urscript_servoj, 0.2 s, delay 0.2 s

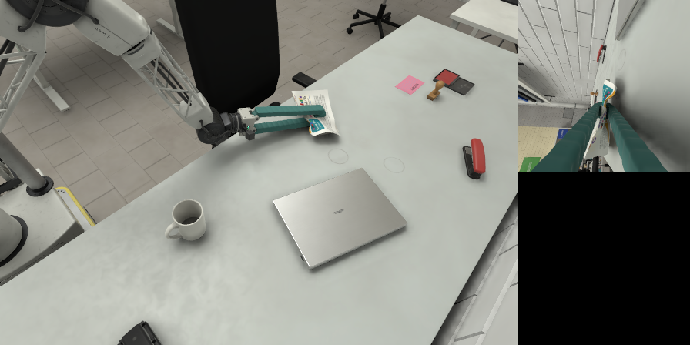R joints -68 41 114 2 -55 89, 513 1071 791, 40 90 -17, -7 -16 -98, 4. Torso joints 185. Camera 943 306 1535, -41 45 -79, 70 71 4
servoj([-1.1804, 0.7161, 1.9923, 0.0329, -0.9640, 1.5573])
rq_move(250)
set_torso([0.185])

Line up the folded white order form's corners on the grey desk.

servoj([-1.1807, 0.7096, 1.9881, 0.0336, -0.9532, 1.5564])
rq_move(218)
